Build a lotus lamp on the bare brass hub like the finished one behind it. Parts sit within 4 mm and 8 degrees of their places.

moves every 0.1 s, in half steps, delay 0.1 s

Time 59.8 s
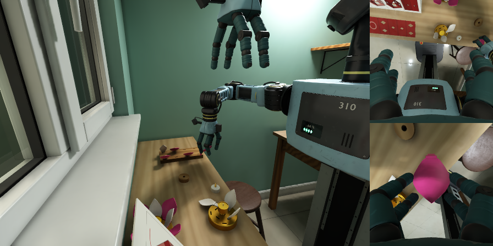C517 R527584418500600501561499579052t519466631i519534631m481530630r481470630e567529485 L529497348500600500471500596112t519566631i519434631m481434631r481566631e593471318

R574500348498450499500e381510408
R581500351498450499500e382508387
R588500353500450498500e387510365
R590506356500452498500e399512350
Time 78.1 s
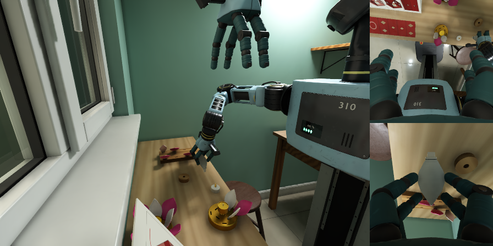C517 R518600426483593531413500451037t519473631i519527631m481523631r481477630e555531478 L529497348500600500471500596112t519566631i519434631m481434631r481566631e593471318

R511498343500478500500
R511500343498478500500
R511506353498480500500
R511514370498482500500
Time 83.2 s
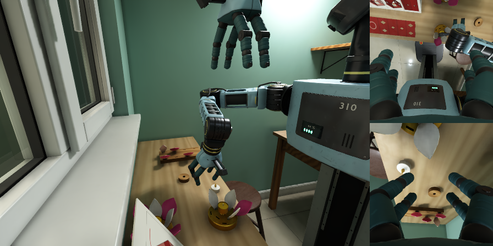C517 R514594391493595529403500476051t519466631i519534631m481533631r481466631e533533451 L529497348500600500471500596112t519566631i519434631m481434631r481566631e593471318

R433498621484626502500
R433498621485626506500
R435498621488628509500
R435498621490628511500
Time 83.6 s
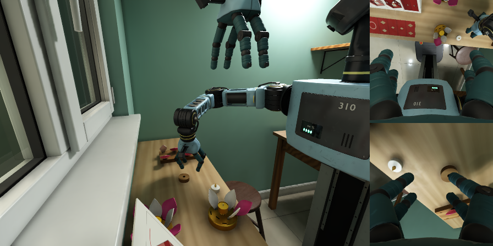C517 R502594412511598517414501551051t519466631i519534631m481533631r481466631e542533466 L529497348500600500471500596112t519566631i519434631m481434631r481566631e593471318

R435498621491626515500e546488553
R435498621494626518500
R437498620497626519500
R439498620500626518500
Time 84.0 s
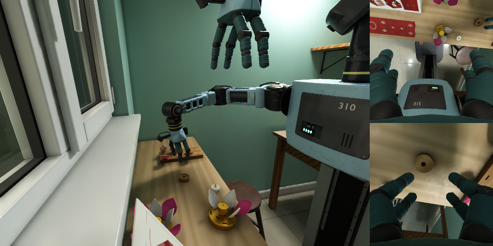C517 R491594433511599502474501597051t519466631i519534631m481533631r481466631e550532474 L529497348500600500471500596112t519566631i519434631m481434631r481566631e593471318

R436498619504626517500
R436498617506626517500
R436498617510626516500
R437500614512626516500
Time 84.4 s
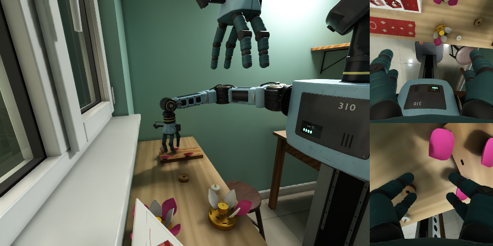C517 R480594454502600499549500587051t519466631i519534631m481533631r481466631e552532476 L529497348500600500471500596112t519566631i519434631m481434631r481566631e593471318

R440504607515618513500
R447508593515604509500
R463512567512576505500
R477516539509546504500
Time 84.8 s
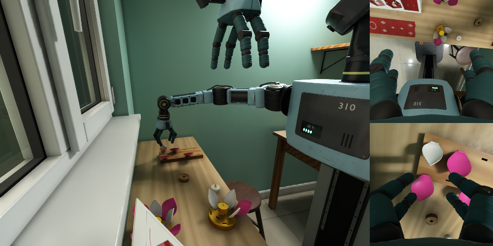C517 R470595472498600505591500542051t519466631i519534631m481533631r481466631e548533472 L529497348500600500471500596112t519566631i519434631m481434631r481566631e593471318

R489512515507522502500
hold
hold
hold
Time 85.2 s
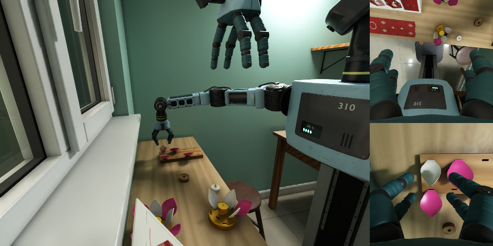C517 R467597477498600510598500522051t519466631i519534631m481533631r481466631e545534469 L529497348500600500471500596112t519566631i519434631m481434631r481566631e593471318

hold
hold
hold
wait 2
R503512497
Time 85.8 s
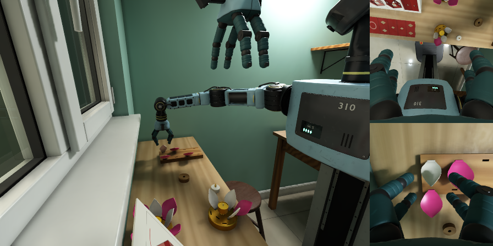C517 R467597477498599510598500522051t519466631i519534631m481533631r481466631e545534469 L529497348500600500471500596112t519566631i519434631m481434631r481566631e593471318

R503530495
R503550495
R503560497
R502552500
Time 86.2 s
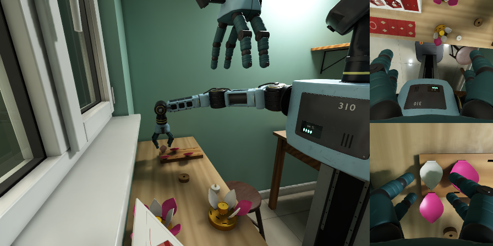C517 R467603477498599510598500522051t519466631i519534631m481533631r481466631e544535468 L529497348500600500471500596112t519566631i519434631m481434631r481566631e593471318

R502538500
R504522499
hold
R504500499
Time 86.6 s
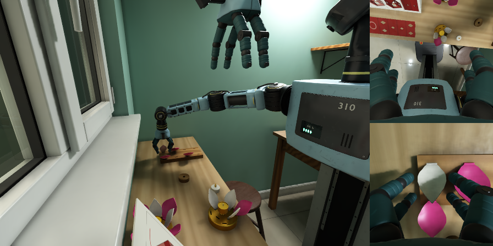C517 R467610477498599510598500522051t519466631i519534631m481533631r481466631e543538466 L529497348500600500471500596112t519566631i519434631m481434631r481566631e593471318

hold
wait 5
Rt500512500i500488500m500488500r500512500
hold
Rt500511500i500488500m500489500r500511500
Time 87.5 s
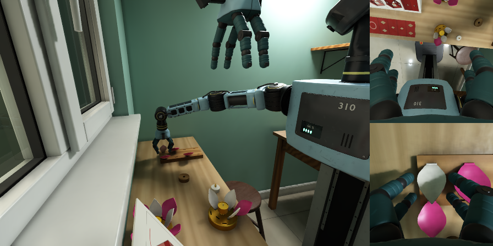C517 R467610477498599510598500522048t519468631i519532631m481532631r481468631e543539466 L529497348500600500471500596112t519566631i519434631m481434631r481566631e593471318

Rt500501499i500497499m500499499r500501499
R504498499
hold
Rt500503500i500494499m500499500r500501500
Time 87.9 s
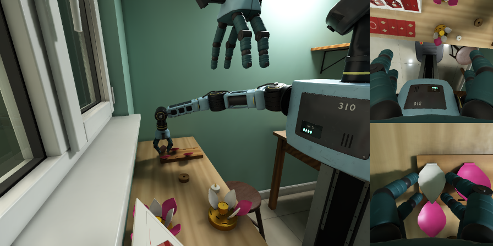C517 R467610477498599510598500522039t519473631i519528631m481524630r481476631e543539466 L529497348500600500471500596112t519566631i519434631m481434631r481566631e593471318

hold
hold
hold
R504478499
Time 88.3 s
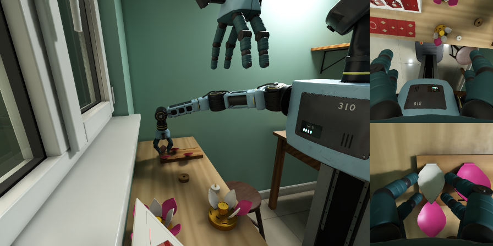C517 R467610477498599510598500522038t519473632i519527631m481523630r481477631e543539466 L529497348500600500471500596112t519566631i519434631m481434631r481566631e593471318

R503456497500502500500
R506416492
R511386479500504500500e515456521
R525376449500512500500
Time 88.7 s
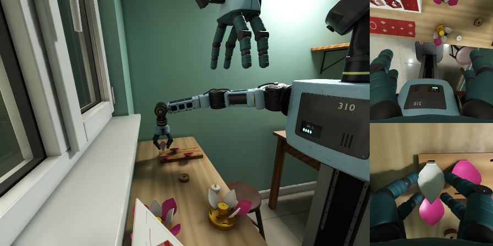C517 R467598476498599510598500521037t519473632i519527631m481523630r481477631e545534469 L528497348500600500471500596112t519566631i519434631m481434631r481566631e593471318

R539388416500522500500
R552424386500528500500
R560458368500534498500
R566484356500536498500
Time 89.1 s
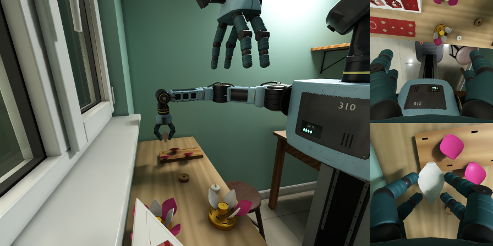C517 R475584458498599511600501506037t519473632i519527631m481523630r481477631e549529474 L529497348500600500471500596112t519566631i519434631m481434631r481566631e593471318

R567496352498536499500
R568498349498536499500
R568500349498538499500
R569500351497538497500e467500467
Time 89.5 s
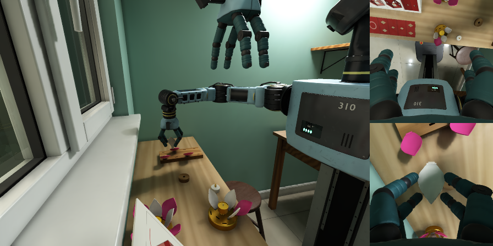C517 R484583436500599511599501487037t519473632i519527631m481523630r481477631e548530473 L529497348500600500471500596112t519566631i519434631m481434631r481566631e593471318

R569500351497538497500e460498456
R569500351498536499500
R568500349498536499500
R568500349498536499500
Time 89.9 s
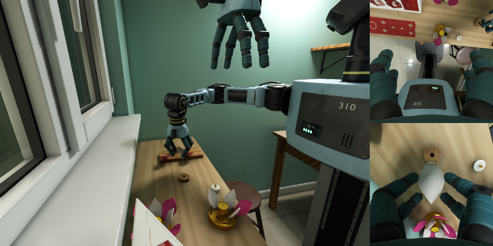C517 R496583407503599510593501463037t519473632i519527631m481523630r481477631e540530463 L529497348500600500471500596112t519566631i519434631m481434631r481566631e593471318

R568500349498538499500
R568500349498538499500
R568508349498538499500e457506399
R569532351498536499500
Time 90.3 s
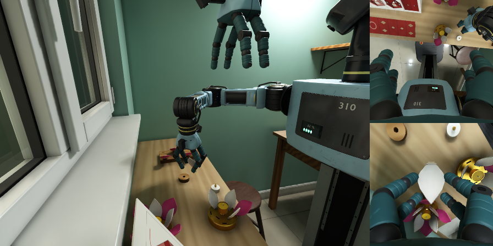C517 R507583382505600508582500443037t519473632i519527631m481523630r481477631e531531448 L529497348500600500471500596112t519566631i519434631m481434631r481566631e593471318

R568562356498534500500
R560592374498530500500
R548606400498524500500
R532590437498516500500
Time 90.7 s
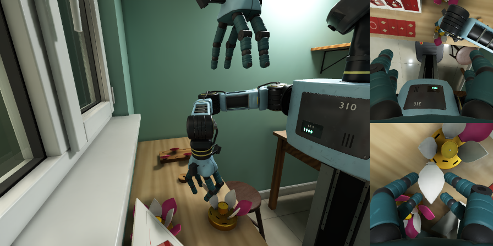C517 R516597359507599508570501429037t519473632i519527631m481523630r481477631e527537430 L529497347500600500471500596112t519566631i519434631m481434631r481566631e593471318

R519564467
R509534487496504501500
hold
hold
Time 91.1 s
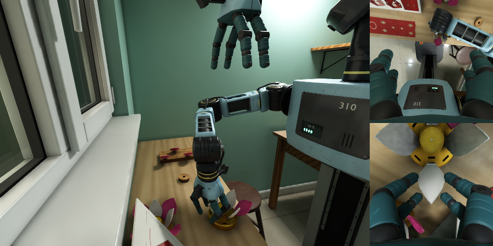C517 R518605355507600506568500426037t519473632i519527631m481523630r481477631e528541426 L529497348500600500471500596112t519566631i519434631m481434631r481566631e593470318

hold
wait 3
R502500501
hold
hold
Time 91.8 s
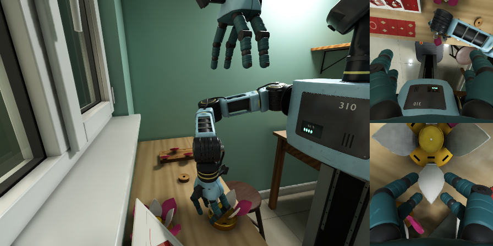C517 R518605355507600506568500426037t519473632i519527631m481523630r481477631e528541427 L529497348500600500471500596112t519566631i519434631m481434631r481566631e593470318

R502500500
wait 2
R507500502
R512502505502500501500
R512504507
R510504506
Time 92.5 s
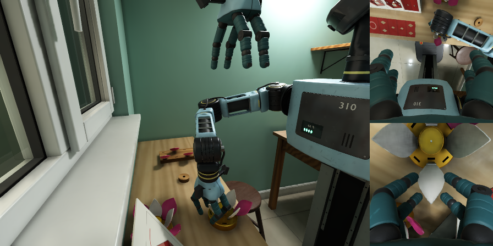C517 R519606356506600506567500426037t519473632i519527631m481523630r481477631e528542428 L529497348500600500471500596112t519566631i519434631m481434631r481566631e593470318

R505508503
R502510501
R502516501
R504518501
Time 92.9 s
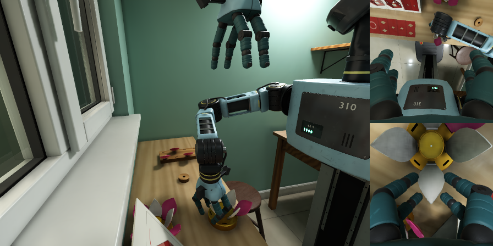C517 R519607357506600507568501426037t519473632i519527631m481523630r481477631e528542428 L529497348500600500471500596112t519566631i519434631m481434631r481566631e593471318

R504516501
R504512499
hold
hold
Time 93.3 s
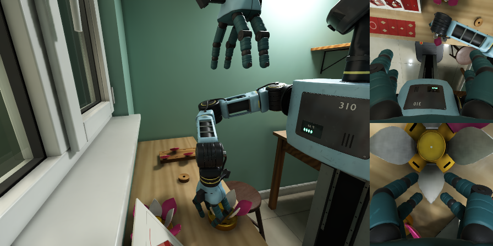C517 R520610357506600507568501426037t519473632i519527631m481523630r481477631e528544428 L529497348500600500471500596112t519566631i519434631m481434631r481566631e593470318

R502502500
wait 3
Rt500502500i500498500
R502500500t500501500i500499500
Rt500498500i500502500m500502500r500498500
Rt500496500i500504500m500505500r500495500
Rt500490499i500510499m500512500r500488500
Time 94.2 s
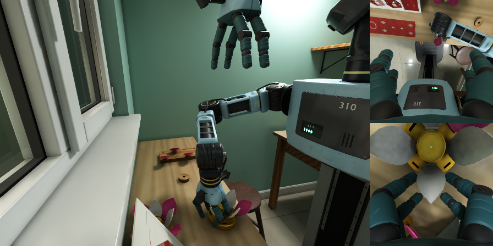C517 R520610357506600507568501426043t519470632i519529632m481525630r481475631e528544428 L529497348500600500471500596112t519566631i519434631m481434631r481566631e593471318

Rt500486499i500514499m500516500r500483500
Rt500490499i500510499m500514500
Ri500506500r500491500
Rt500499500i500502500
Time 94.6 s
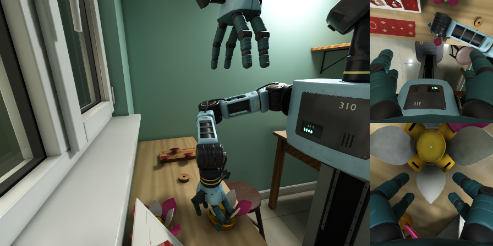C517 R520610357506600507568501426067t519458631i519541631m481540631r481460631e528544428 L529497348500600500471500596112t519566631i519434631m481434631r481566631e593471318

hold
R502496500
R502494500
R499470513500496500500
R496434536498488500500
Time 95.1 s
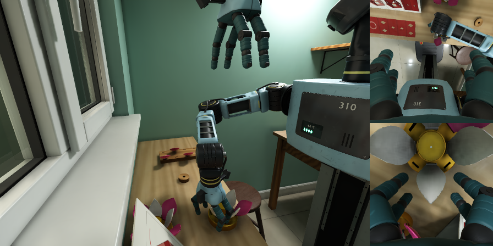C517 R520610357506600507568501426067t519458631i519542631m481541631r481459631e528543428 L529497348500600500471500596112t519566631i519434631m481434631r481566631e593471318

R489400573498478500500
R484380611498468500500
R481394641499460502500
R478428656499456502500
